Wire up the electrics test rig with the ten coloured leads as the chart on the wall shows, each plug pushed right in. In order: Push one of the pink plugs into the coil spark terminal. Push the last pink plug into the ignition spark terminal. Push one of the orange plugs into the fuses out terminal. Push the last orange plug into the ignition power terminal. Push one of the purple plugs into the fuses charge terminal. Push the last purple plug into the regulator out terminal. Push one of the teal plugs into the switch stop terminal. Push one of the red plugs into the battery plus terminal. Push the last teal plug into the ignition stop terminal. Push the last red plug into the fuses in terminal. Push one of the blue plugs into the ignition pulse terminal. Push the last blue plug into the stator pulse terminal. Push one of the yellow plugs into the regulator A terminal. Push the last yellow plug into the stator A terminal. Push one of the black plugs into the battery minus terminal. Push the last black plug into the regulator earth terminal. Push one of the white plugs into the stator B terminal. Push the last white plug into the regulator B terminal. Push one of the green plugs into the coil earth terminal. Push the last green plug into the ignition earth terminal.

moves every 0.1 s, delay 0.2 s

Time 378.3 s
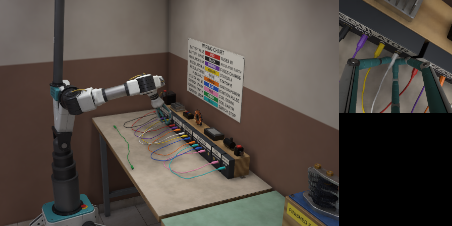C520 R495731852539590517538501407003t500483697i503502699m497502699e465638755

Rt500488500
Rt500488500
Rt500495501m498501500
Rt500504501i501500500
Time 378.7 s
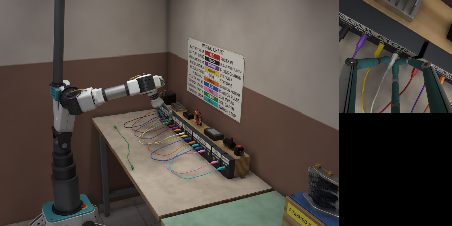C520 R495731852540590517538501407011t500477697i506504699m494503699e465637755

Rt500506500
Rt500505500
hold
hold
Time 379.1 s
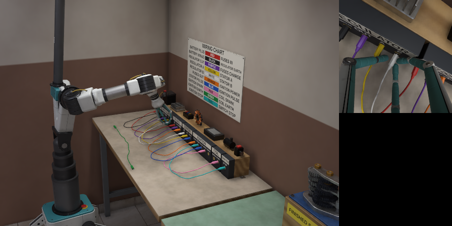C520 R495731852540590517538501407015t500475698i507505699m493504700e465637755

hold
Rt500496502
hold
Rt500497501
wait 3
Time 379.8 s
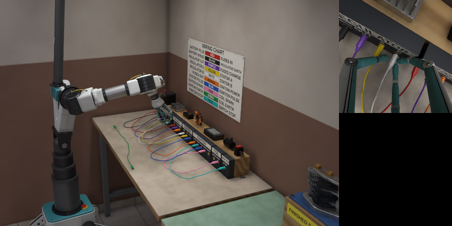C520 R495731852540590517538501407016t500473700i508505699m492504700e465637755

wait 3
R495499500497508505500t500505500i496497500m504498500
R491498501494516510500
R487498502492522515500t500505500i496498500m504497500
R486498502492523516500t500505500i496498500m503498500
R489497501495517512500t500505500i498500499m501499499
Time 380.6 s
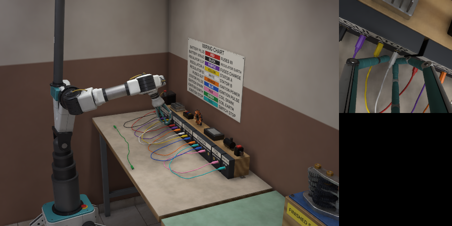C520 R494731851535593510528499404010t500478700i506503700m495503700e465638757

Rt500505500
Rt500506500m501500499
R498499500t500505500
Rt500504499i494497498m505497498
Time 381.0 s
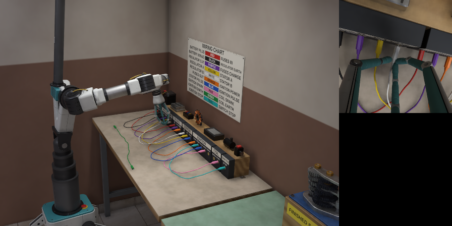C520 R490731851524597499511496401006t500484700i506503700m495502700e464640765

Rt500509496i486492494m513492494
Rt500510496
Rt500507498i489494496m511494496
R500497499t500509497i487493495m513493495
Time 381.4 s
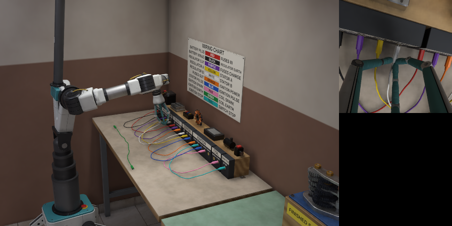C520 R490731851524597499511496401002t500487699i505502700m496502699e464640765

R501496499t500510497i485492494m515492494
R504496500t500512496i484491493m516491493
R508497502i483491493
R511498503t500514495i482490491m518490491
R514498503t500515494i480489490m521489490
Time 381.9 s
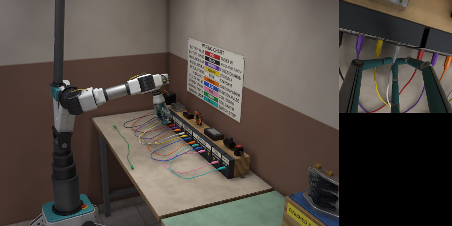C520 R490731850523597499511496401002t500487699i504502700m496501699e464640765

R516498504t500516494i479487489m523488489
R514499503i480487489
R506498501
R499498499
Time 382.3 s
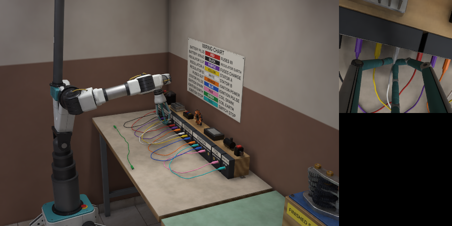C520 R492731851522597499512496401001t500488698i502503699m495503700e464641766

R497498499
hold
hold
hold
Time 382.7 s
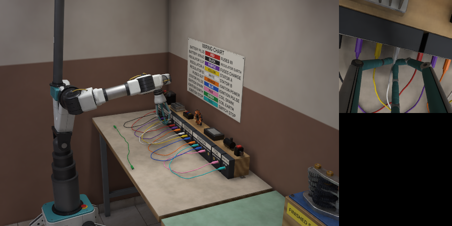C520 R492731851523597499512496401001t500488698i503502699m495502700e464641765

hold
Rt500495499i504502500m497502500
Rt500497498
Rt500497498
